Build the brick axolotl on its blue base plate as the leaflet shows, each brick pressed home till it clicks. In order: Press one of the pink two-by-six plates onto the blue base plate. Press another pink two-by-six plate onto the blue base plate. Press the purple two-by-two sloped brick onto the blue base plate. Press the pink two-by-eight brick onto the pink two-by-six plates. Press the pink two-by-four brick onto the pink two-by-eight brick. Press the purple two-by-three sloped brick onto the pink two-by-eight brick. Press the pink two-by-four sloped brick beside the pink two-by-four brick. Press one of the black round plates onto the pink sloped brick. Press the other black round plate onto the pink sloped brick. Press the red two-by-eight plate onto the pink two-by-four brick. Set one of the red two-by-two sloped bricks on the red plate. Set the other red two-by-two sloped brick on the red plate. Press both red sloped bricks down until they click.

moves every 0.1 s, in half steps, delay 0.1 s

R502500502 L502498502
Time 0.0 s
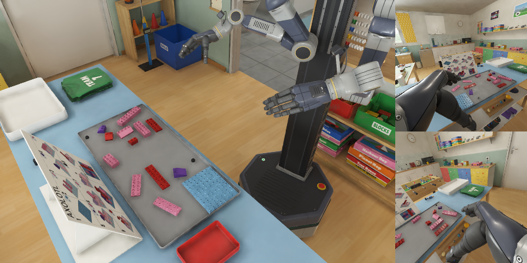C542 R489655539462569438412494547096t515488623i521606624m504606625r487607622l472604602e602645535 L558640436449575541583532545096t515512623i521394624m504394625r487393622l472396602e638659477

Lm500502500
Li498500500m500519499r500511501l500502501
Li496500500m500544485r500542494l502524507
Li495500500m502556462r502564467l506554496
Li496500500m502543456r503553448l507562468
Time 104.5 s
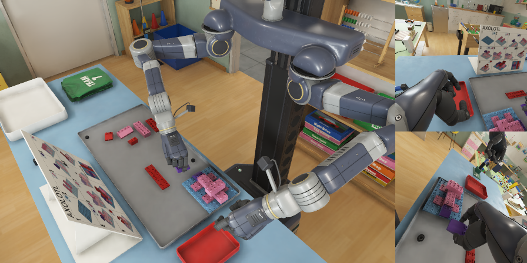C542 R478703431500600500548500412014t515526624i515567625m507545563r490542556l478541551e441643527 L512676364460573555574490566015t517474607i517433608m506456574r490460566l478461559e621622388

R515486494500462500500
R515486494500462500500
R515490494500464500500
R515490492500464500500
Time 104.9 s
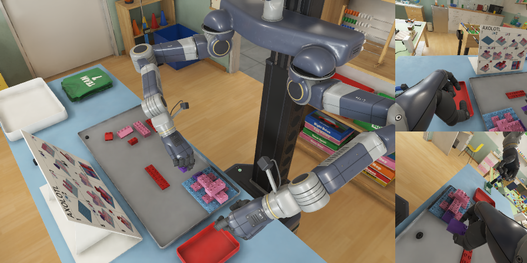C542 R481700430501600500568500427014t515526624i515567625m507545562r490542556l478541551e441644522 L512676364460573555574490566015t517474607i517433608m506456574r490460566l478461559e621622388

R515490492500462500500e508504461
R515492494498462498500e508502463
R515492494498464498500
R515492494500464500500
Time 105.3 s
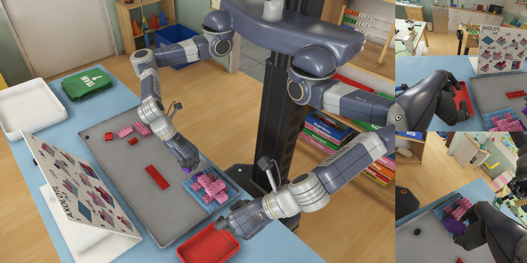C542 R485698428501600500586499449014t515526624i515567625m507545562r490542556l478541551e443646514 L512676364460573555574490566015t517474607i517433608m506456574r490460566l478461559e621622388

R515492494500464500500
R515494492500464500500
R515494492500464500500
R515494494500464500500e519494454
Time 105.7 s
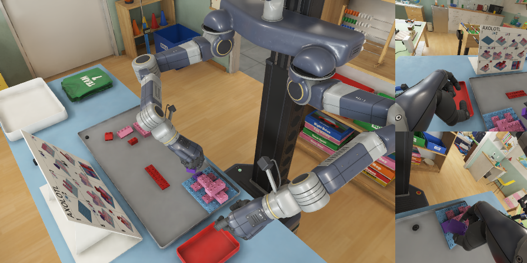C542 R488697426501600500597499475014t515526624i515567625m507545562r490542556l478541551e446647505 L512676364460573555574490566015t517474607i517433608m506456574r490460566l478461559e621622388

R515496494500462500500e521490453
R515496494500462500500e523490453
R515496494500464500500
R515496494500464500500
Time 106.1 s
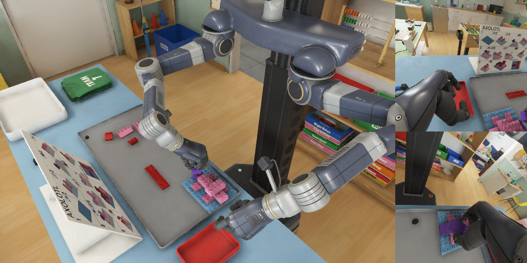C542 R492696424502600501600498507014t515526624i515567625m507545562r490542556l478541551e452645493 L512676364460573555574490566015t517474607i517433608m506456574r490460566l478461559e621622388

R515496492498464500500
R515498492498464500500
R515500494500464500500
R515500494500464500500e536488458
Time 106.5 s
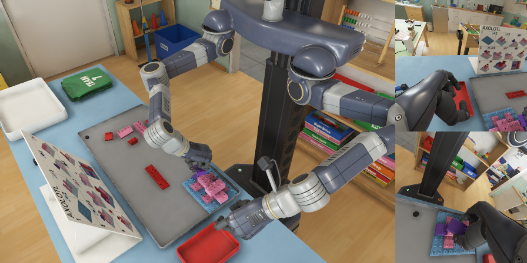C542 R495696422502600500594498535014t515526624i515567625m507545562r490542556l478541551e459644483 L512676364460573555574490566015t517474607i517433608m506456574r490460566l478461559e621622388

R515500494500466500500e536486460
R514502497500470500500
R510502497498474500500
R508502499498482500500
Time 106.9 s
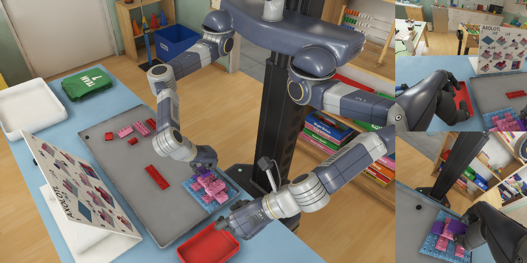C542 R498696420502600500583498556014t515526624i515567625m507545562r490542556l478541551e465642476 L512676364460573555574490566015t517474607i517433608m506456574r490460566l478461559e621622388

R506504501500488502500
R502504502
R502502502500498500500
hold
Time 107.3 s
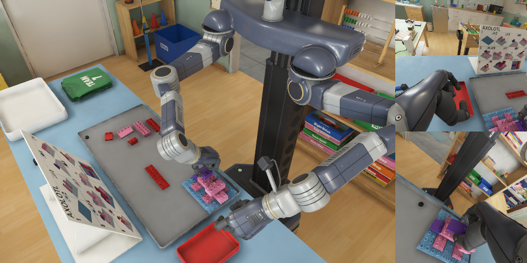C542 R499697420501600501580498560014t515526624i515567625m507545562r490542556l478541551e467642474 L512676364460573555574490566015t517474607i517433608m506456574r490460566l478461559e621622388

hold
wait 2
R500502502498498502500
R500506502496496502500
R500512502
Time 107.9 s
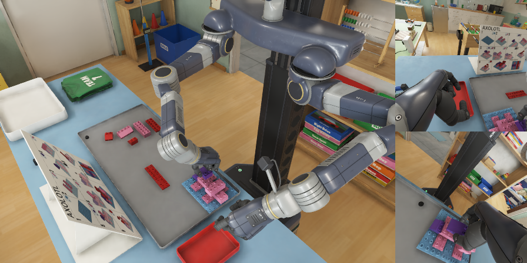C542 R499698420501600500579499561014t515526624i515567625m507545562r490542556l478541551e467642474 L512676364460573555574490566015t517474607i517433608m506456574r490460566l478461559e621622388

R500520502
R500522504
R500520504
R500514502
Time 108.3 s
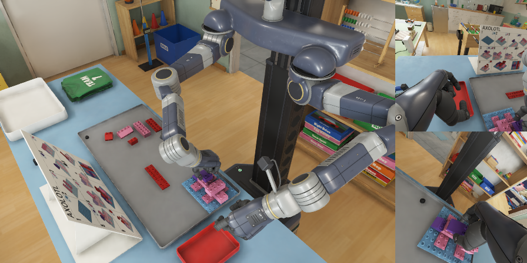C542 R499702420501600499579500562014t515526624i515567625m507545562r490542556l478541551e468644474 L512676364460573555574490566015t517474607i517433608m506456574r490460566l478461559e621622388

R500506502
R500502504
R500502504
R500502504
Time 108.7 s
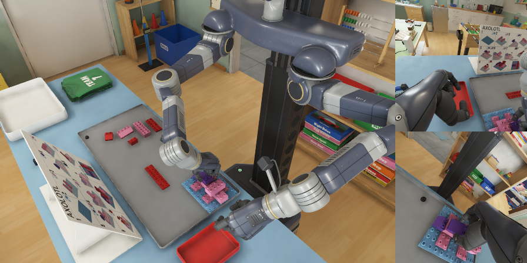C542 R499704420501600499579500562014t515526624i515567625m507545562r490542556l478541551e468645474 L512676364460573555574490566015t517474607i517433608m506456574r490460566l478461559e621622388

R500502502
R500502502
hold
hold
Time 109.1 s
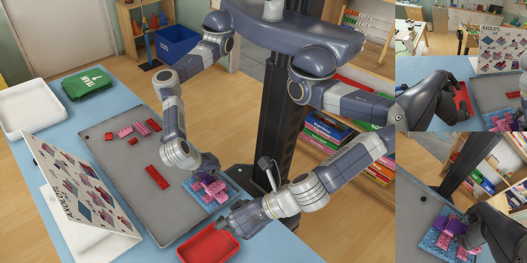C542 R499704420501600499579500562014t515527624i515567625m507545563r490542556l478541551e468646474 L512676364460573555574490566015t517474607i517433608m506456574r490460566l478461559e621622388

Rt502528490i505472489m500500501
R500502502t503534487i506467486
R500506502t503535486i506466485
R500510502
R500514504
R500516504
R500520504
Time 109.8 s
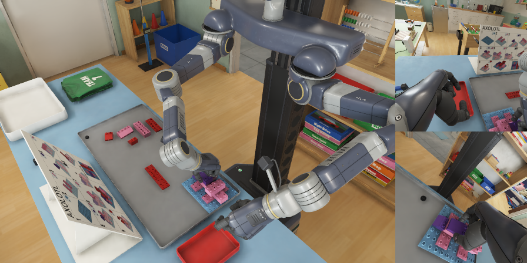C542 R499705419501600499579500562013t515527624i516567625m507545563r490542556l478541551e468646474 L512676364460573555574490566015t517474607i517433608m506456574r490460566l478461559e621622388

R500522504
R500524504
R500528504
Re506502495
